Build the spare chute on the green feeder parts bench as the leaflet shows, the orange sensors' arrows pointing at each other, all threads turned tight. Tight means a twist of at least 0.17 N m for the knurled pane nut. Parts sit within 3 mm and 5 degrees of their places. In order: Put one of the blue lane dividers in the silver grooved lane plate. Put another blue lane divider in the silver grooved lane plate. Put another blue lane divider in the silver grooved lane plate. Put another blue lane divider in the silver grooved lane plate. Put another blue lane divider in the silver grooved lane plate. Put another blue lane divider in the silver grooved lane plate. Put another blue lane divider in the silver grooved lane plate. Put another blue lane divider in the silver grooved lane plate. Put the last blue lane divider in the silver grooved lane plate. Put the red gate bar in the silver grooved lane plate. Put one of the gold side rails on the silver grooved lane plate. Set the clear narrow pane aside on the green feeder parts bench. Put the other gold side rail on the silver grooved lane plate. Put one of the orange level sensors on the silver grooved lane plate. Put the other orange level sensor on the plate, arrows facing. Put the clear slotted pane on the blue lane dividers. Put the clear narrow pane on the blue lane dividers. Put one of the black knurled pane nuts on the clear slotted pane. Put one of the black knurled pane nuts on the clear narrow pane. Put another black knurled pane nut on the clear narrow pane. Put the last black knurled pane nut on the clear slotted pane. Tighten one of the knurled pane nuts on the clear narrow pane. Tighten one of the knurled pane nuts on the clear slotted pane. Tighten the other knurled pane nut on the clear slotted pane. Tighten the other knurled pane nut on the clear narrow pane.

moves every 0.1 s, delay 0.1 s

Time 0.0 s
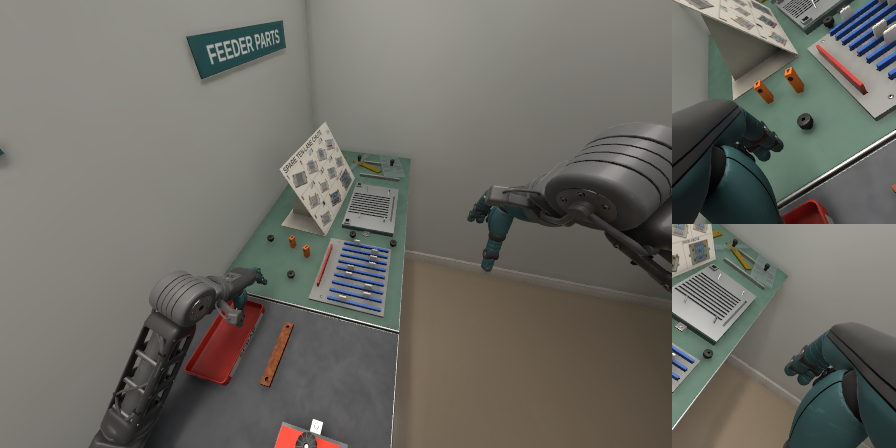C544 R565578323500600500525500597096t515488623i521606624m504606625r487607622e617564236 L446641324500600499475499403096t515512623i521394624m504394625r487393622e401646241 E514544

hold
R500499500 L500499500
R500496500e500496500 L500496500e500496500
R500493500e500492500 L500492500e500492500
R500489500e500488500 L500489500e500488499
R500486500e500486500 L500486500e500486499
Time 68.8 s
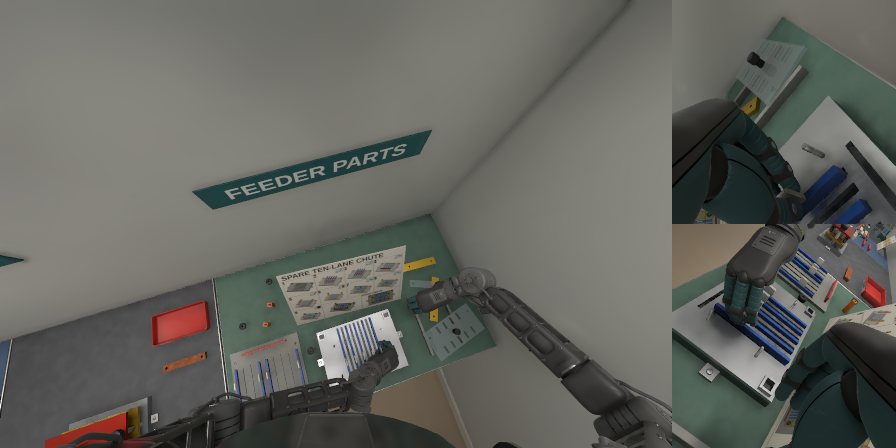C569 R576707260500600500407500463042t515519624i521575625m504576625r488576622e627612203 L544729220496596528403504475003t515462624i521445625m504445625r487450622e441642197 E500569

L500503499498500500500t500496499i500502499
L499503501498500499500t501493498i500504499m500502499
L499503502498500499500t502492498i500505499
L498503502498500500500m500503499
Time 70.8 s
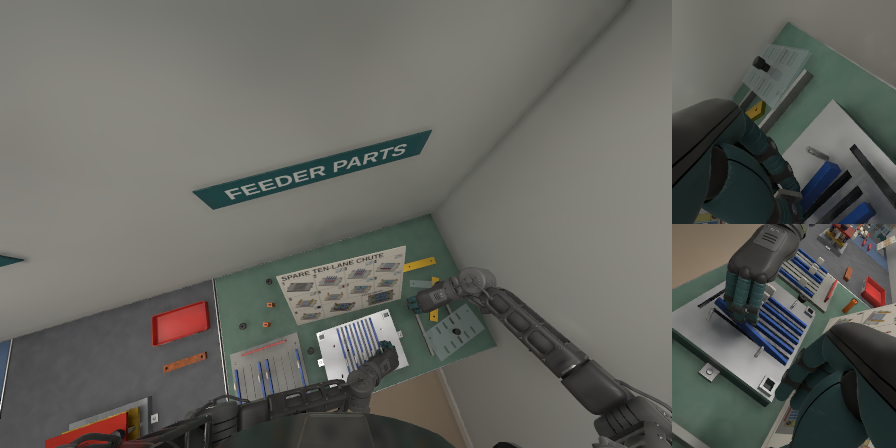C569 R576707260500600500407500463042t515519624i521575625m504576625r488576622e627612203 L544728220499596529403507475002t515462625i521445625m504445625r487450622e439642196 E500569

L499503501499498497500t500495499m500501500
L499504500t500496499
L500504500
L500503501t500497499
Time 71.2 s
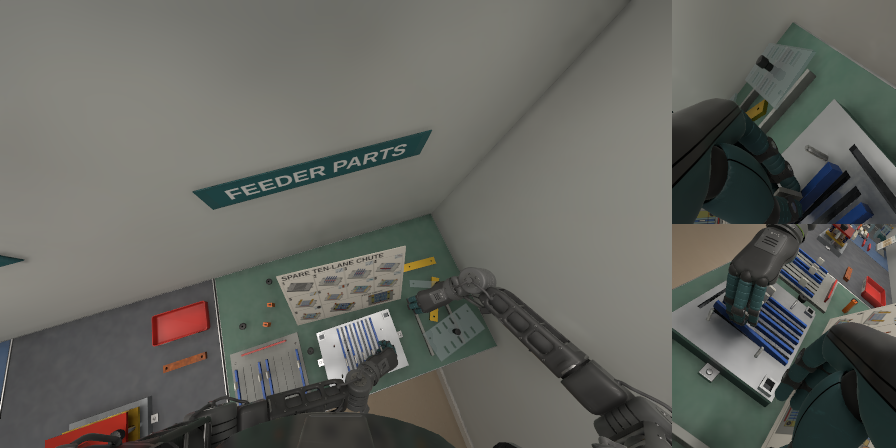C569 R576707260500600500407500463042t515519624i521575625m504576625r488576622e627612203 L544730220501596529404509474002t515461624i521445625m504444625r487450622e440642195 E500569

L500502501t500498499i500502499
L500503500i500502500
L500503499i500501500
L500504499i500502499
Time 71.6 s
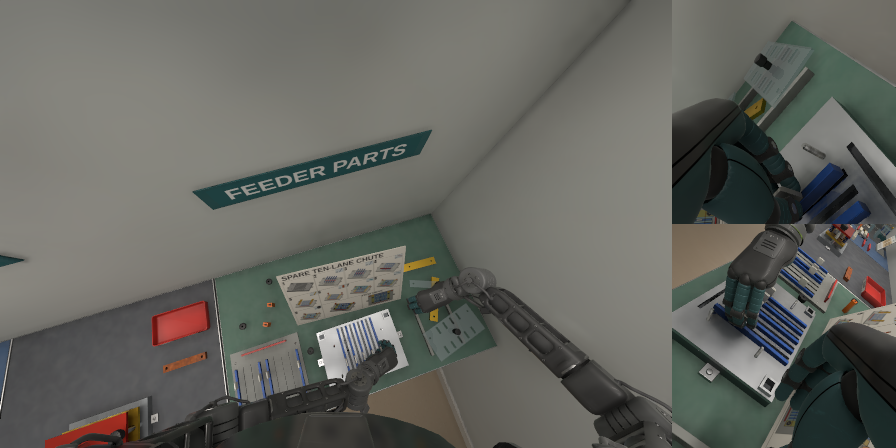C569 R576707260500600500407500463042t515519624i521575625m504576625r488576622e627612203 L544731220501596529404509473003t515462624i521445626m504444625r487450622e440642195 E500569

L500503499i500502499
Lt500498500
Lt501496499
Li500503499
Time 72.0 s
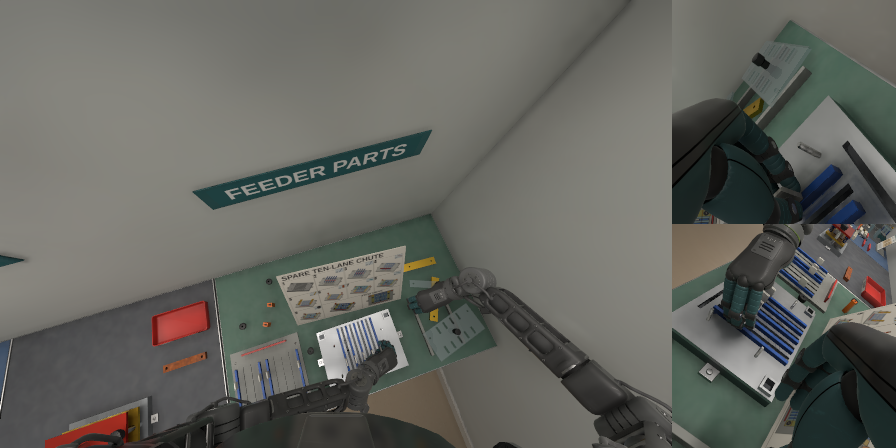C569 R576707260500600500407500463042t515519624i521575625m504576625r488576622e627612203 L544732220501596529404509474003t515462625i521445625m504445625r487450622e441642195 E500569

Li500502500
Lt500498500i500501500
Lt499500500i500500499m500501500
Lt500502500i500498500m500498500r500498500
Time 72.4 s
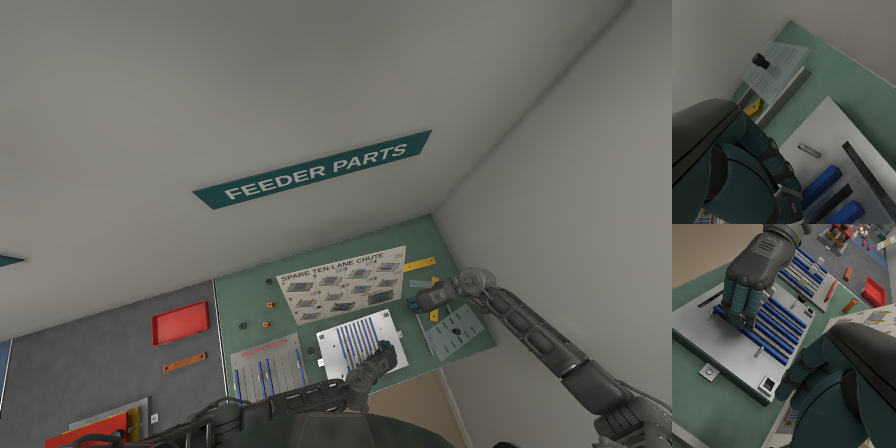C569 R576707260500600500407500463042t515519624i521575625m504576625r488576622e627612203 L544732220501596529404509474003t515462625i521445625m504444626r487450622e441642195 E500569

Lt500504500i500496500m500496500r500495500
Lt500504500i500496500m500495500
Lm500497500r500491500
hold
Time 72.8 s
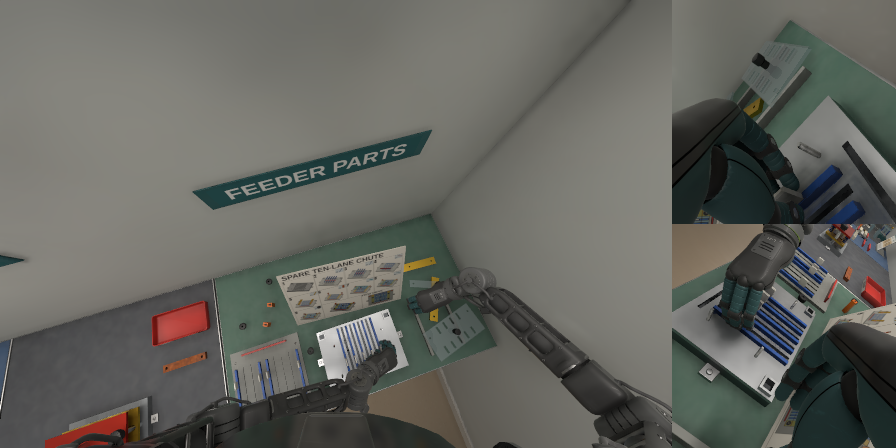C569 R576707260500600500407500463042t515519624i521575625m504576625r488576622e627612203 L544732220501596529404509474011t515467625i521440625m504440625r487444622e441642195 E500569

hold
hold
hold
L500488500
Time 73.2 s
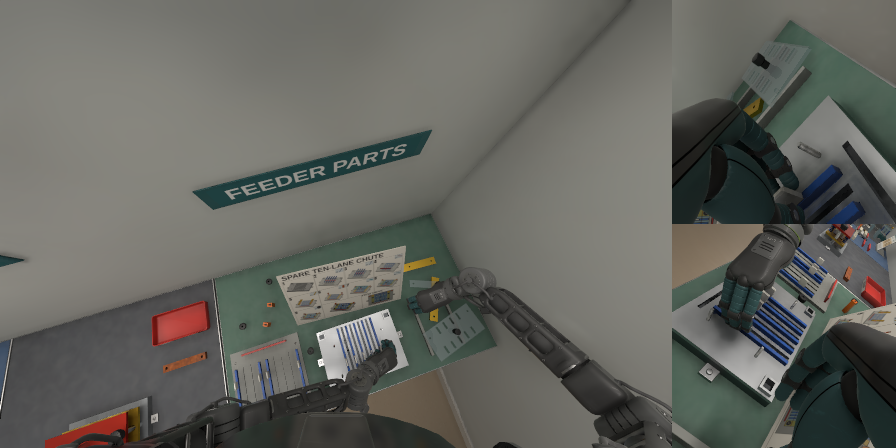C569 R576707260500600500407500463042t515519624i521575625m504576625r488576622e627612203 L544732220501596529404509474012t515467625i522440625m504440625r487439622e441642195 E500569

L498476500
L487470499498500501500
L474473497496500502500
L460483497495500502500e456495506
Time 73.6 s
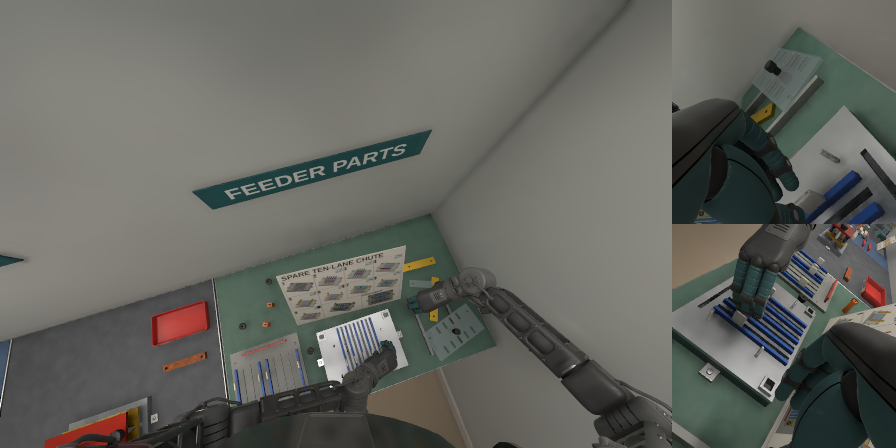C569 R576707260500600500407500463042t515519624i521575625m504576625r488576622e627612203 L538721220500597526404507473012t515467625i522440625m504440625r487439622e431641195 E500569

L451494497495500502500e453492507
L447500498494499502500e453489506
L447500496494499502500e455486505
L448500496494499502500
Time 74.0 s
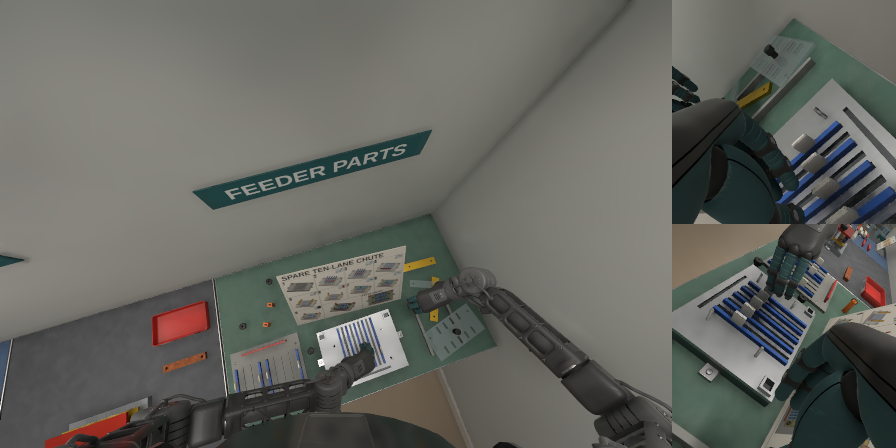C569 R576707260500600500407500463042t515519624i521575625m504576625r488576622e627612203 L517719218498598518404503472012t515467625i522440625m504440625r487439622e411637197 E500569

L447500497493499502500
L447500497493499502500
L447500497494499503500
L448500496494500503500
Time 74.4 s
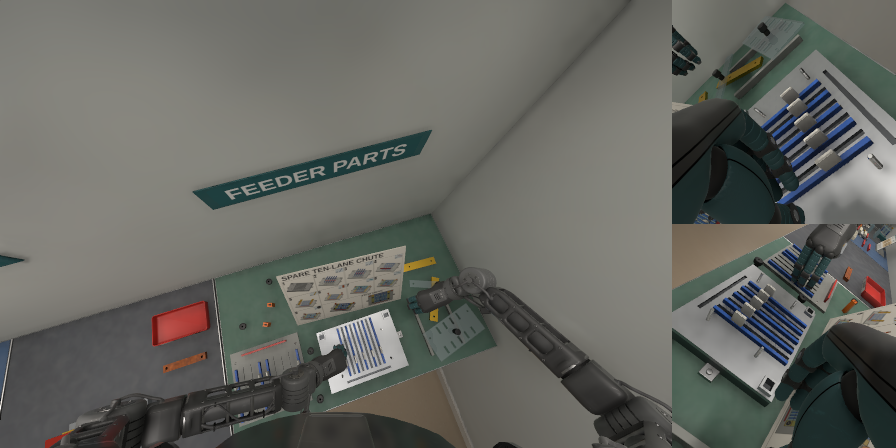C569 R576707260500600500407500463042t515519624i521575625m504576625r488576622e627612203 L495719216494599508404497471012t515467625i522440625m504440625r487439622e394628200 E500569

L448500497494500502500
L448502498494499502500
L451505497494499502500
L466514497495499501500
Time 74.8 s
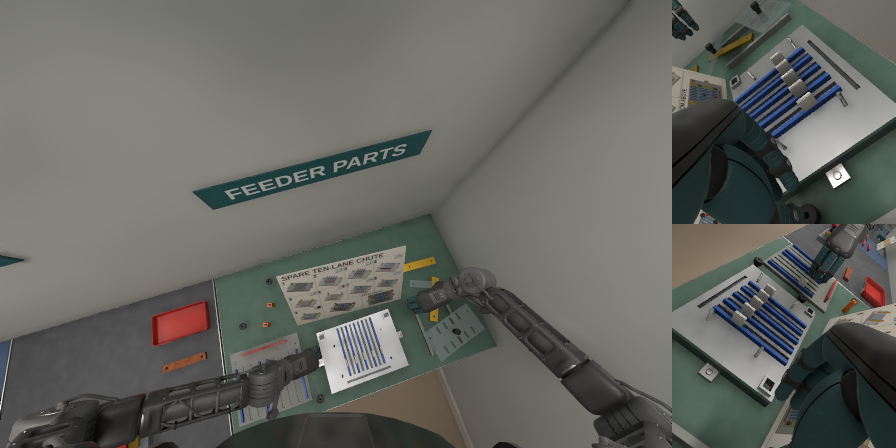C569 R576707260500600500407500463042t515519624i521575625m504576625r488576622e627612203 L474720214491600500405492471012t515467625i522440625m504440625r487439622e381617203 E500569

L481521499497500501500
L494516499
hold
L500501500
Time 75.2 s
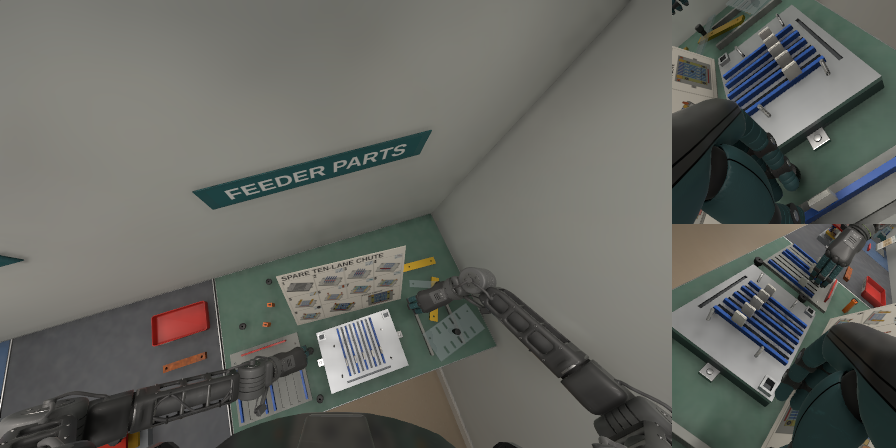C569 R576707260500600500407500463042t515519624i521575625m504576625r488576622e627612203 L468726214491600497405490471012t515467625i522440625m504440625r487439622e381617203 E500569

hold
L501501499
L501505493
L502510489e506505494
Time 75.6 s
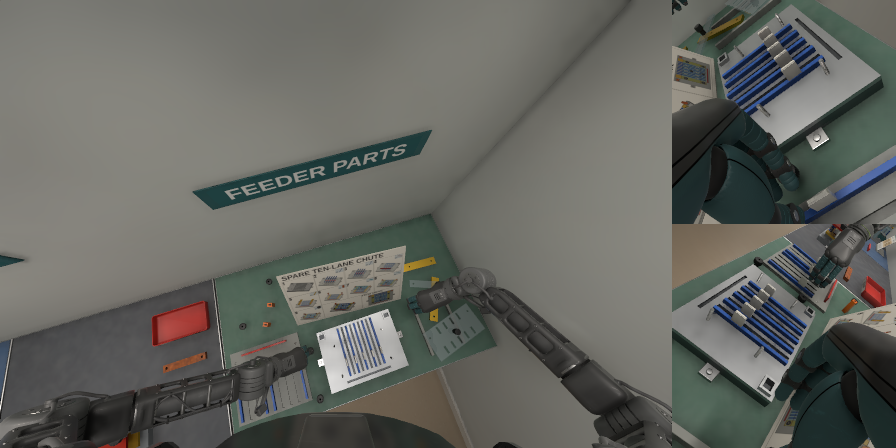C569 R576707260500600500407500463042t515519624i521575625m504576625r488576622e627612203 L469727213490600497405490471012t515467625i522440625m504440625r487439622e381617203 E500569

L503513489e508507494
L503514491e508508494
L502513495e508507495
L500512498e506506497
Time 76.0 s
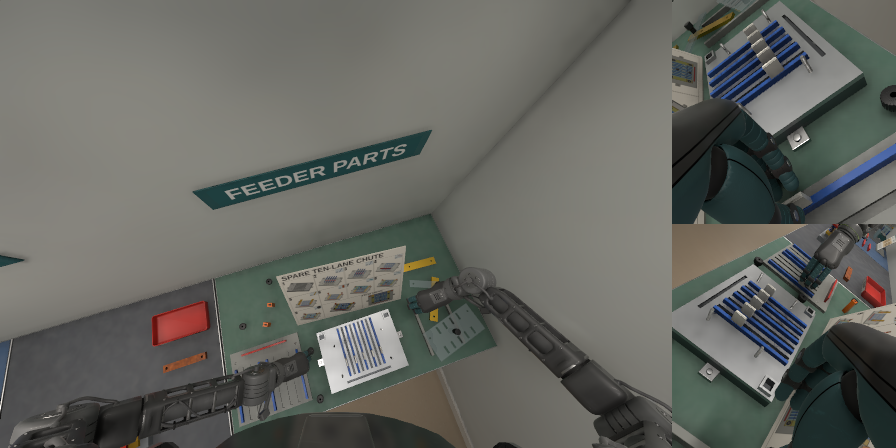C569 R576707260500600500407500463042t515519624i521575625m504576625r488576622e627612203 L470732209491600497405490471012t515467625i522440625m504440625r487439622e385620200 E500569

L500508500e504504499
Le501502500
hold
hold
Lt500495500i499504500m500505500r500505500
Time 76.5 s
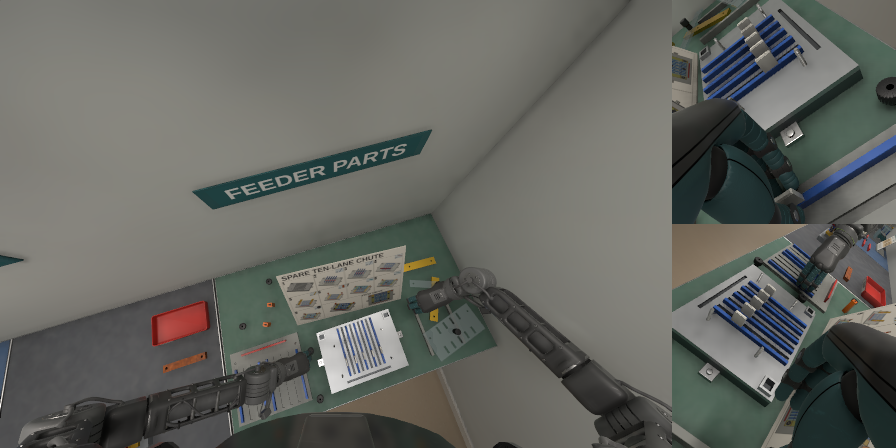C569 R576707260500600500407500463042t515519624i521575625m504576625r488576622e627612203 L470734209491600497405490471012t515467625i522440625m504440625r487439622e386621200 E500569

hold
Lt500497499i500501500m500501499
Lt500493498i500503499m500502499
L500496500t500499500i500502500m500501500
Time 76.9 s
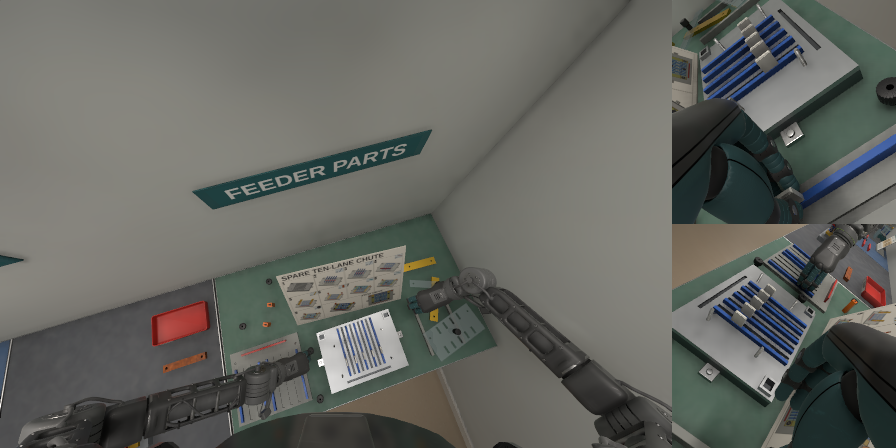C569 R576707260500600500407500463042t515519624i521575625m504576625r488576622e627612203 L470734209491600497405490471004t515462624i521443625m504443625r487444622e386621200 E500569

L500489500t500496499m500501500r500504500
L499479500t501490496i500505498m500503498
L499470500t502486495i500507497m500503498
L500467499t501490496
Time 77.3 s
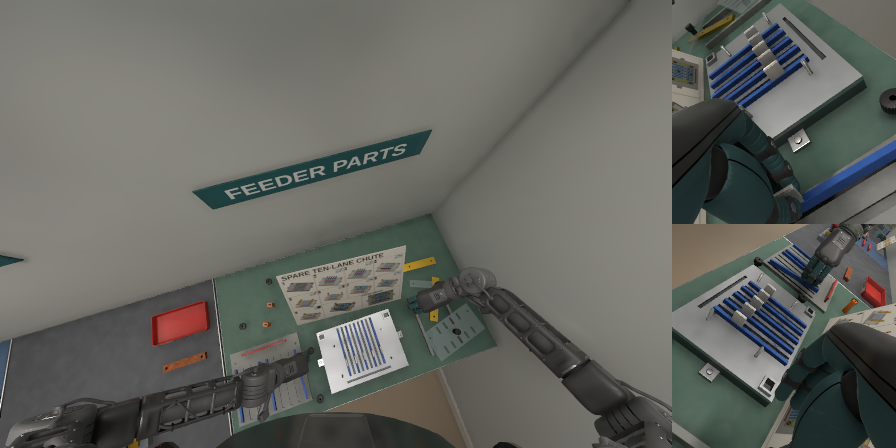C569 R576707260500600500407500463042t515519624i521575625m504576625r488576622e627612203 L470726209490599497405490471001t516460623i521444625m504444625r487447622e381617201 E500569

L501470499t501488496i499508497m501504499
L501479500t501487495
L500490500i499509497m500505498r500501500
L500498500
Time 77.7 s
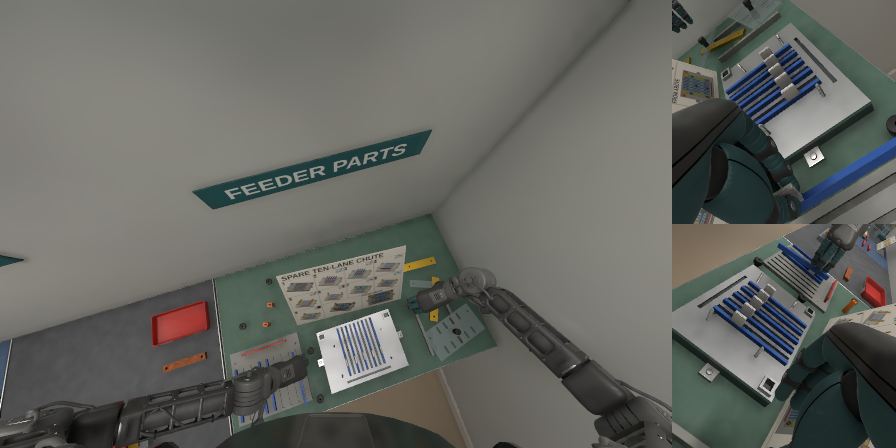C569 R576707260500600500407500463042t515519624i521575625m504576625r488576622e627612203 L470717209490600497405490471000t515459623i521444625m504444625r487448622e378613201 E500569

hold
Lt501489496i500508497
L507500504t501490497m501504499
L520500510500500498500t501491497i500507497
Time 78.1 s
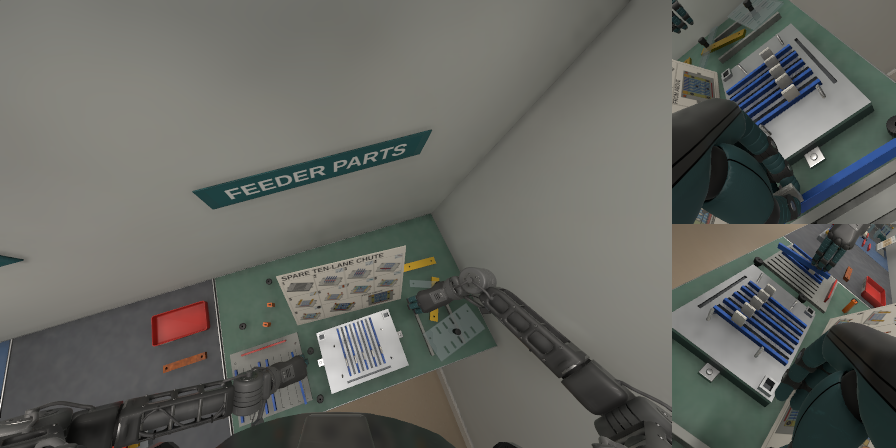C569 R576707260500600500407500463042t515519624i521575625m504576625r488576622e627612203 L470717209490599497405490471000t515460624i521444625m504444625r487449622e378614201 E500569

L534500516500500496500m500503499
L541500519500500495500t500492497i499505498
L544500519500501495500t500493498e524523518
L544500520500501495500t500494498i499504499m500502499
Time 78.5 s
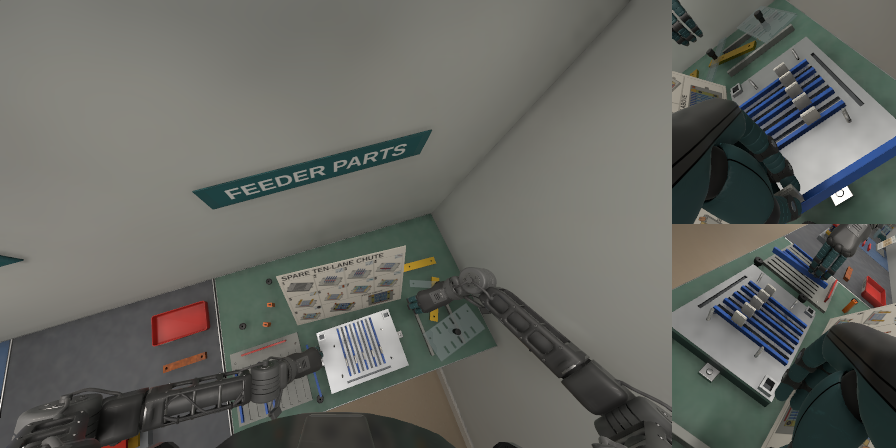C569 R576707260500600500407500463042t515519624i521575625m504576625r488576622e627612203 L487717216497600497404496472001t515460624i521444625m504445625r487449622e386622206 E500569

L544500521500501496500
L544500520500500495500
L541503519499500495500t500495498
L534511516498500496500
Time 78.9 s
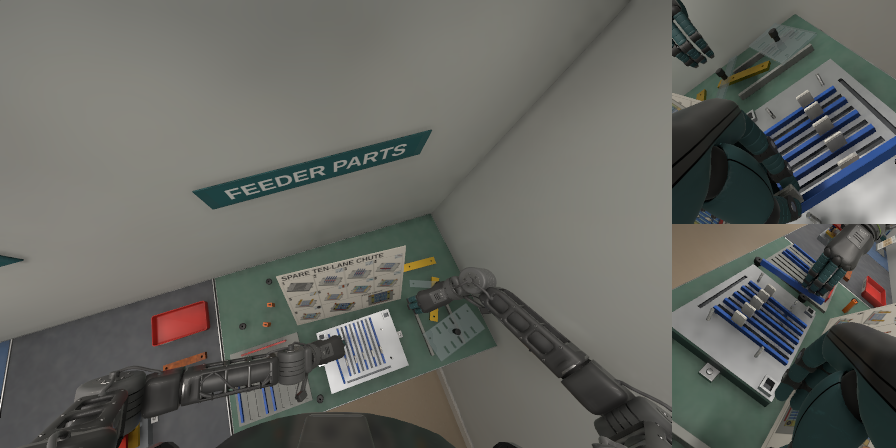C569 R576707260500600500407500463042t515519624i521575625m504576625r488576622e627612203 L505718225503600497404502472001t515460624i521444625m504444625r487449622e398631213 E500569

L524517512498500497500t500496499i500503499
L512521506497500498500t500495498i500504498
L503518502498500498500t500493498
L500509501499500499500
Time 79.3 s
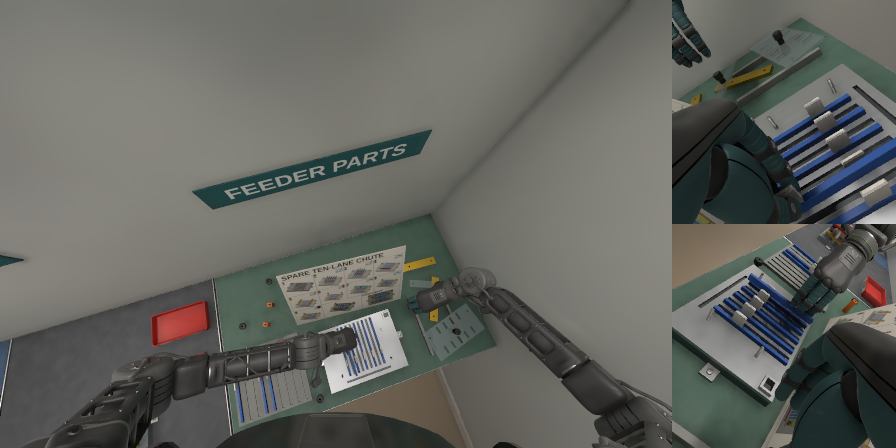C569 R576707260500600500407500463042t515519624i521575625m504576625r488576622e627612203 L511726228506600493404504472001t515461624i521444625m504445625r487449622e406634217 E500569

Lt501490497i500506498m501503499
Lt501489496i500507497m501503498
L499500500m500504498
Li499507498m500504498
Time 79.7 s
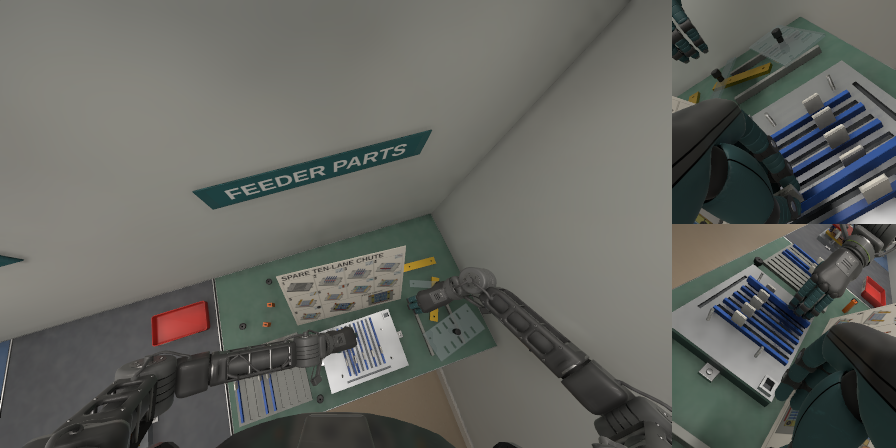C569 R576707260500600500407500463042t515519624i521575625m504576625r488576622e627612203 L512726228507600493404504472000t515460624i521444625m504444625r487449622e406635218 E500569

Lt501489496i499508498
L499500499t501488496i499509497m500505498
hold
Lt500490496i500507497m500504498
